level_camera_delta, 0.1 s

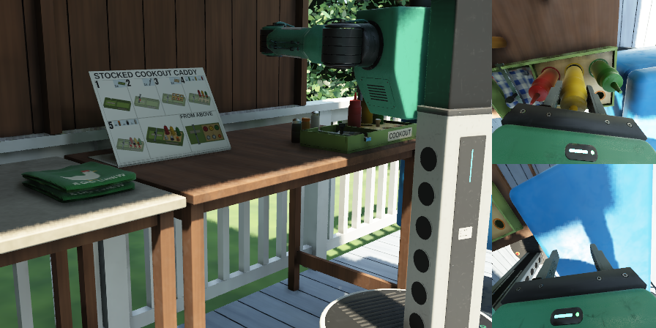R 837 113 2109, 1 100 0, 84 -1 54, 63. L 448 190 2043, 0 100 0, 91 0 41, 47. Base. Camera 1142, 0 21 98, 100 0 0

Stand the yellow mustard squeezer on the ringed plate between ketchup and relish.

R500500500 L501506500500500500495 B500500500
